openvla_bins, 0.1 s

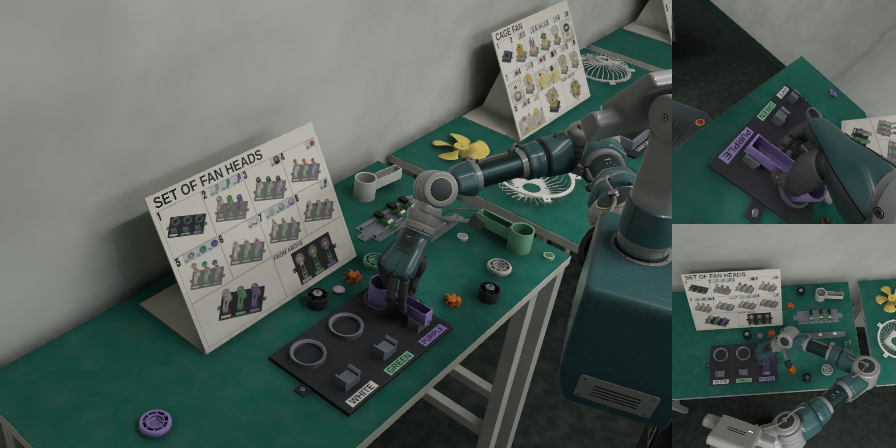R 131 147 1531, -4 84 54, -58 42 -70, 19, tips 15 28 124, 23 64 126, 7 62 125, -10 42 56, -22 41 51. Base. Camera 1035, 7 -82 -57

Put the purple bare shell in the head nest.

128 128 128 128 128 128 58 129 127 128 128 130 128 128 130 128 128 128 128 128 128 128 128 128 128
